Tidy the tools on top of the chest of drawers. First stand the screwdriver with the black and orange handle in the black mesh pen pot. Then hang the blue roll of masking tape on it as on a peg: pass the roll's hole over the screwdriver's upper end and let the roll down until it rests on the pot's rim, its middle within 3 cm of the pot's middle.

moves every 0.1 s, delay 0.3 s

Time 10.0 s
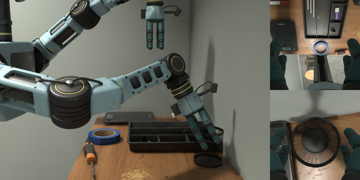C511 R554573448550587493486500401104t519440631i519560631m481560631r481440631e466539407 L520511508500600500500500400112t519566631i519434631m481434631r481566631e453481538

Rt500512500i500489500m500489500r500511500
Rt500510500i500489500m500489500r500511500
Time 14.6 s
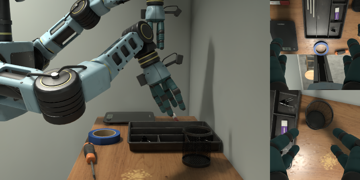C511 R527553451543590495517486402057t519465631i519538631m481538631r481462631e463534397 L520511508500600500500500400112t519566631i519434631m481434631r481566631e453481538

R467505505493477509500t500502500i500496500m500496500r500504500e496487491
R468506506493477509500t500507499i500490498m500490498r500511498e497492494
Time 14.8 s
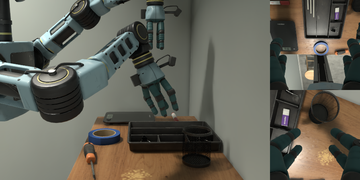C511 R522554452539592495530482406053t519467631i519536631m481536631r481466631e462531394 L520511508500600500500500400112t519566631i519434631m481434631r481566631e453481538

R468506506494477508500t500498500i500501500m500501500r500498500e497490493
R468506506494477508500e496490494
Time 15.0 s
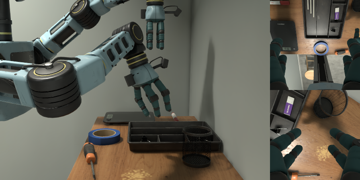C511 R516555453536593495544479412049t519469631i519533631m481533631r481467631e461529392 L520511508500600500500500400112t519566631i519434631m481434631r481566631e453481538

R467506506495477508500t500496501
R467506506495477509500t500498501m500503501
